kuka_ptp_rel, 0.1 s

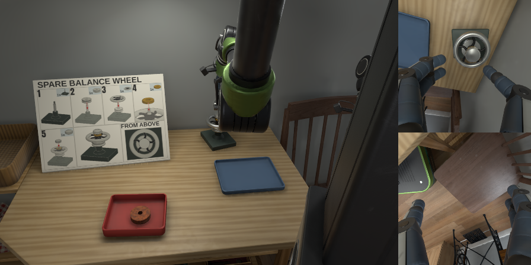R joints -20 38 40 14 -116 22, 566 -21 119, 0 0 -100, 100 0 0, 126, tips 0 -75 146, 12 74 147, -12 74 147. L joints 19 13 91 -13 -66 -160, 579 420 188, 0 0 -100, 78 62 0, 59, tips 0 38 145, 12 -37 147, -12 -38 147. Torso joints 721. Base. Camera -331 151 640, 79 31 -53, 37 -93 2

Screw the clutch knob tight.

R: PTP_REL {A1 0.00, A2 0.06, A3 -0.13, A4 -0.01, A5 0.05, A6 -0.02}
L: PTP_REL {A1 -0.14, A2 -0.58, A3 1.18, A4 -0.04, A5 -0.62, A6 -0.02}
L: GRIP(59.6)
